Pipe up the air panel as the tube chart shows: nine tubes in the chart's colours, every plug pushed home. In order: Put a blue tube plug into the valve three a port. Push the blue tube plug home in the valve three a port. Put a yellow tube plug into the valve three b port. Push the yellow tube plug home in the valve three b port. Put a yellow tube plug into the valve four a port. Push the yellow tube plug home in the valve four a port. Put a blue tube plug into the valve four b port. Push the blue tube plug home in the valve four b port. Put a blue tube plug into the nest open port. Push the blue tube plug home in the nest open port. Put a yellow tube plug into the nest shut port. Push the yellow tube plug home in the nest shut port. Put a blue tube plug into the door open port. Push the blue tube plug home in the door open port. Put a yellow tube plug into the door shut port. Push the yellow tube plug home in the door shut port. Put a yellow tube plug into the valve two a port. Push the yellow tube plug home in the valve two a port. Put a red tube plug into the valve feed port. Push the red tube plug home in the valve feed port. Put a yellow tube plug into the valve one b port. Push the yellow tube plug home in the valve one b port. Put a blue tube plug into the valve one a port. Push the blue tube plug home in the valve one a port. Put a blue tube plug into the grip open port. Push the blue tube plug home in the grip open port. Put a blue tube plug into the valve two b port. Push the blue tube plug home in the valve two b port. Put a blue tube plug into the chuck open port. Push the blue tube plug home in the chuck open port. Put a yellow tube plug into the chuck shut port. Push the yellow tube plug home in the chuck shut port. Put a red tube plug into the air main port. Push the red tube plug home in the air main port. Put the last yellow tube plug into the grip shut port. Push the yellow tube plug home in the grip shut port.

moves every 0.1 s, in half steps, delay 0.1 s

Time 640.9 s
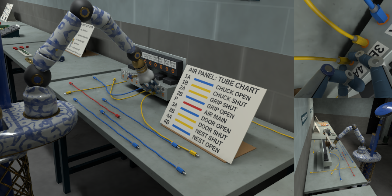C522 R511637622540587528571451551029t500528602i517510647m483510646e433530573

R483506487503500497500
R491504493
R497500497
hold
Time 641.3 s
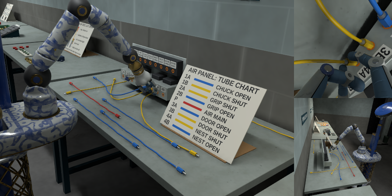C522 R508638620542586530570449550029t500528602i517510647m483510646e431529571

hold
Ri492495500m508495500
Ri485491493m515491494
Ri484491492m515491493
Ri481491488m519491488
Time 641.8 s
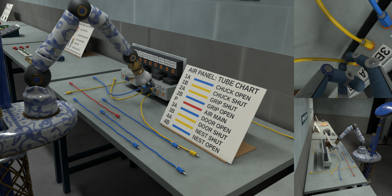C522 R508637620542586530570449550017t500528602i510503644m490503645e431529570

Ri481493487m519493487
Ri480495487m520495487
Ri481496488m519496488
hold
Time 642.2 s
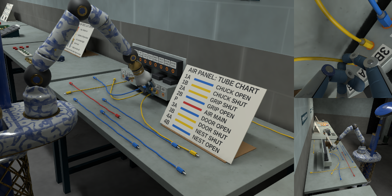C522 R508637620542586530570449550015t500528602i509502643m491502644e431529571

hold
R503500503
R510500509
R515500514
R519500517
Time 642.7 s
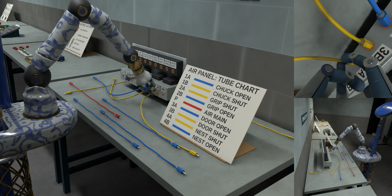C522 R509637621541586529570449550015t500528602i509498642m490498642e432529571

R520500516t500500499
R521500518t500500498i483504492m518504492
R523500517t500500499i484507494m517507494
R523500517i482507493m519507493
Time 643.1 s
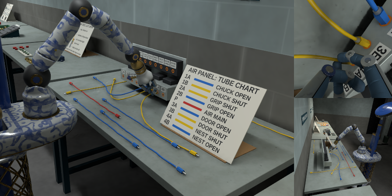C522 R510637622541586529570450550020t500528601i509491639m491491639e433530572

hold
Rt500500501
hold
hold
R518502515
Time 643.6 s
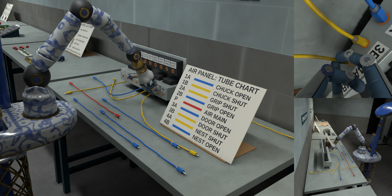C522 R511637623541587529570450550023t500528602i509488638m491488638e433531573

R520500516
hold
hold
hold
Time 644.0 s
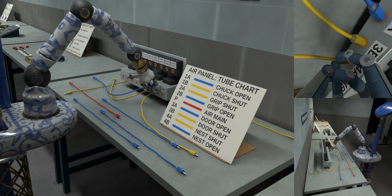C522 R512636624541587529571450550022t500528602i509488638m491488638e434531573

hold
R501504502
R489506493
R486508490
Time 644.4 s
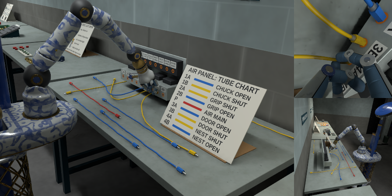C522 R512636623541586529570450550021t500528602i509490638m491490638e433531573

R489506493
R492506496
hold
hold
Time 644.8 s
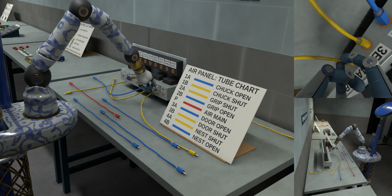C522 R510637622542586530570449550015t500528602i509499642m491499642e432529572

hold
Rt500500499i509505499m491505499
hold
Ri509504499
Rt500500501i511506502m488507502
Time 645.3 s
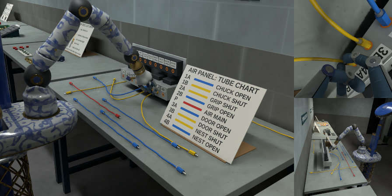C522 R509638622542586529570449550020t500528601i513503641m487503641e432530572

Ri504505504m496505504
Ri499504504m500504504
Ri496502503m504501503
Ri497501502m504500502
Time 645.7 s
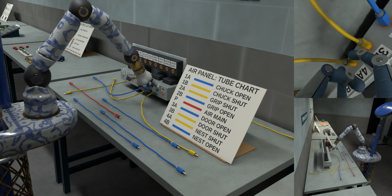C522 R509638622542586530570449550033t500528602i520509644m479509645e432530572

Ri498500501m503500501
hold
hold
R492484496
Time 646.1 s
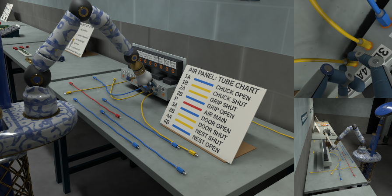C522 R509638622542586530570449550029t500529602i517509646m483509646e432530572

R483468493500498500500
R463458496498490501500
R446462502495478504500
R437476507494464508500
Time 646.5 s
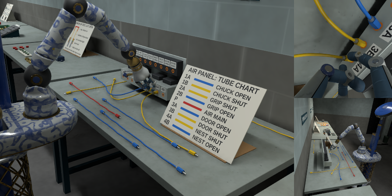C522 R504632621540586531568450554028t500528602i517509646m483509646e427526569

R436488512493450511500
R431496515493442511500
R422498519495440510500
R417500518499440509500
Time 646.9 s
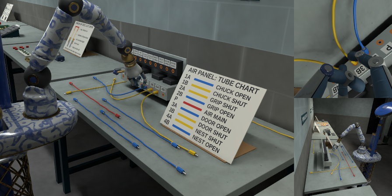C522 R489629623523590537547457577028t500528602i517509646m483509646e425524561

R419500517503442509500
R422504519507442508500
R424508520511440507500
R426516517515440506500
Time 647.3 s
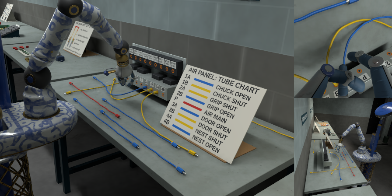C522 R472630627502590544514457589028t500528602i517509646m483509646e426524553

R426526517517442505500
R426540517520444502500
R429550516522446501500
R439548515522450501500
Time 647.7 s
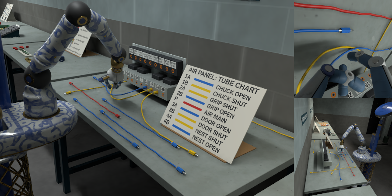C522 R456636631481584550479446582028t500528602i517509646m483509646e435531545

R451542511520458502500
R465532508515470501500
R478520503511482501500
R488508502
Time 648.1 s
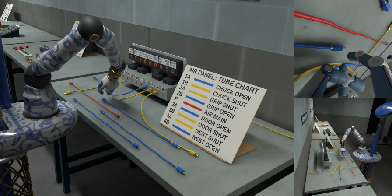C522 R446644633465577554459436565028t500528602i517509646m483509646e448546538

hold
R500500500500500500500
hold
R502502499497500499500
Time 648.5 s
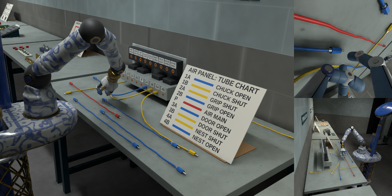C522 R445645633465577554458436564028t500528602i517509646m483509646e449546538

R501508497486498490500
R502518495473494482500
R502526495467492478500
R503528497467494480500
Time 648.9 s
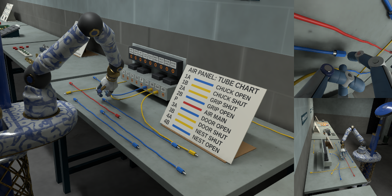C522 R446649632472587540450451571028t500528602i517509646m483509646e445539550

R502522499478498484500
R502516499489500491500
hold
hold
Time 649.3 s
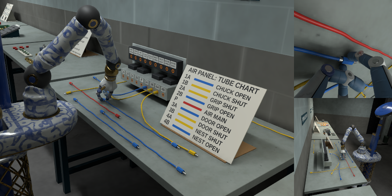C522 R447652631478592531446462575028t500528602i517509646m483509646e442536558

hold
hold
Ri491495500m509495500
Ri483491491m517490491
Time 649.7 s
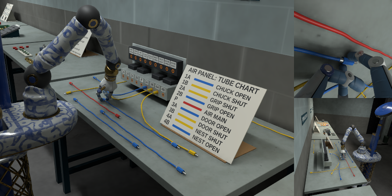C522 R447652631478593531446462575026t500528602i515509647m485509647e442536559

Ri483490490m518490490
Ri481491488m519491488
R500502500i480494488m520494488
Ri479497488m521497488
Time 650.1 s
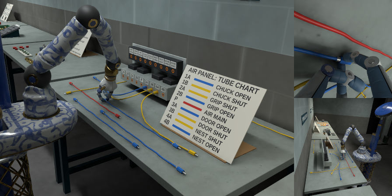C522 R447652631478593531446462575018t500528602i511501644m489502644e442536559

hold
Rt500500499
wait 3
R500484500
R504464499
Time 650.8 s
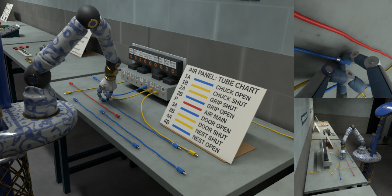C522 R446652631478593531446462575018t500528601i511501644m489502644e442536559

R520440491496510499500
R540428482492526501500
R562430472487548500500
R578444462483566500500
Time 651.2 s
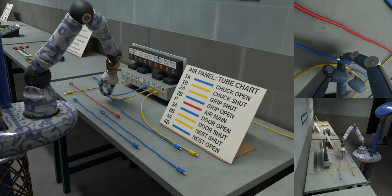C522 R451641629481594530453465581017t500528601i511501644m489501644e434530556

R595456456485576499500
R603466454487580498500
R604478451490580497500
R598488453492580496500
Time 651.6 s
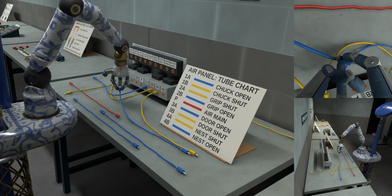C522 R472631620498597525507475597018t500528601i511501644m489501644e425524559

R600496453496580495500
R604502451499580492500
R599506455503580490500
R591510464505576490500
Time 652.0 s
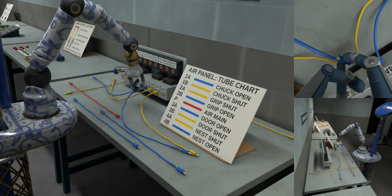C522 R494630610514597521558475578017t500528601i511501644m489501644e428526562

R586522485504552492500
R578534505501524496500
R556534516
R533524516
